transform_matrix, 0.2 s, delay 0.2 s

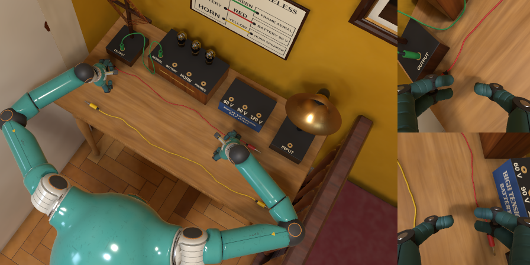R 510 -217 92, 39 28 -88, 89 -37 27, 30, tips 0 -24 129, 12 23 130, -12 23 131. L 632 312 66, 47 -12 -87, -83 -40 -39, 30, tips 0 24 130, 12 -23 130, -12 -23 131. Base. Camera -93 -236 1743, 35 7 -93, 34 -94 6
right matrix: 0.247 0.888 0.389 0.510 0.885 -0.370 0.283 -0.217 0.396 0.274 -0.877 0.092; gripper: 0.030; thumb: 0.000 -0.024 0.129; index: 0.012 0.023 0.130; middle: -0.012 0.023 0.131
left matrix: 0.301 -0.830 0.471 0.632 -0.910 -0.397 -0.118 0.312 0.285 -0.393 -0.874 0.066; gripper: 0.030; thumb: 0.000 0.024 0.130; index: 0.012 -0.023 0.130; middle: -0.012 -0.023 0.131
base: 0.000 0.000 0.000

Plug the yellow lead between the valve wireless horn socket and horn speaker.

right matrix: 0.203 0.960 0.194 0.441 0.970 -0.223 0.092 -0.317 0.132 0.170 -0.977 0.071; index: 0.012 0.024 0.131
left matrix: 0.114 -0.960 0.254 0.578 -0.992 -0.123 -0.017 0.317 0.048 -0.250 -0.967 0.061; thumb: 0.000 0.025 0.130; index: 0.012 -0.022 0.130
